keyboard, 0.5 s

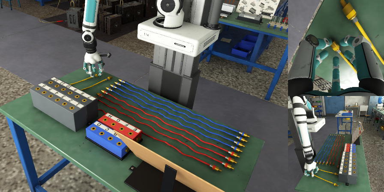R -251 768 1329, 10 99 7, -76 12 -63, 42, tips 0 -29 147, 27 -9 147, 17 24 146, -17 24 147, -27 -9 147. Base. Camera 798, 4 57 82, 100 -6 0

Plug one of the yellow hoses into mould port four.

> d2 f9 w1 x1
